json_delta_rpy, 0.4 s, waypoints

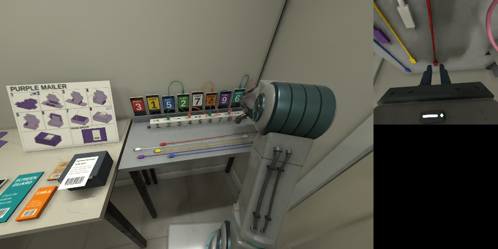R 528 -284 30, 9 -61 -79, 99 15 0, 19. Head -2 38. Camera 10 147 464, 79 -3 -61, -3 -100 0

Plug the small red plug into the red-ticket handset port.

{"arm": {"position": {"x": 2.2, "y": -9.5, "z": -12.1}, "rotation": {"roll": 0.0, "pitch": -0.1, "yaw": 0.0}}}
